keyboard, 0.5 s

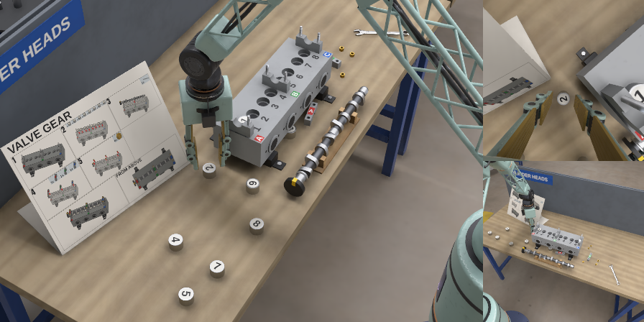R -87 1377 1260, 0 100 0, 99 0 17, 55. Camera 1438, 0 74 67, 100 0 0

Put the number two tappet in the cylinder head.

> f21 w1 x40
